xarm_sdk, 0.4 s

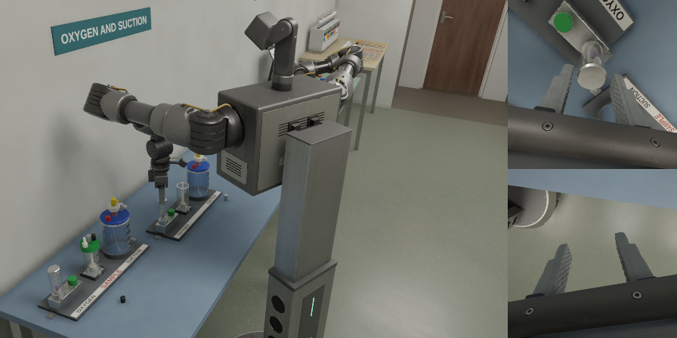R 359 -399 284, 0 0 -100, 75 -66 0, 52. L 442 188 160, 0 0 -100, -87 50 0, 44. Base. Camera -844 939 1052, 65 -61 -46, -67 -74 6
right.set_servo_cartesian([358.6, -399.2, 283.6, -179.8, 0.2, 48.4])
right.set_gripper_position(403)
left.set_servo_cartesian([441.6, 188.4, 160.1, -179.9, 0.1, -120.0])
left.set_gripper_position(340)
base.move(0.0, 0.0, 0.0)

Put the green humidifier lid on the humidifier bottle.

right.set_servo_cartesian([358.5, -399.2, 283.6, -179.8, 0.2, 48.4])
left.set_servo_cartesian([453.7, 218.7, 199.5, -179.9, -0.1, -96.1])
left.set_gripper_position(379)
